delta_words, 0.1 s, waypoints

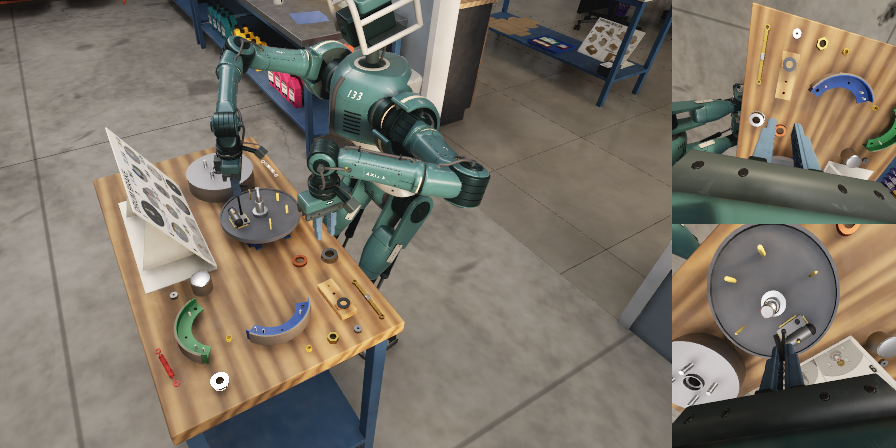R -273 802 1038, 0 100 0, 12 0 -99, 4. L -22 740 803, 0 100 1, -86 1 -50, 22. Base. Camera 947, 0 67 75, 100 -1 0

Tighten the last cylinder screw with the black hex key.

R right 1 near 1 ccw 30 close 4 L left 1 tipaway 1 B499500500
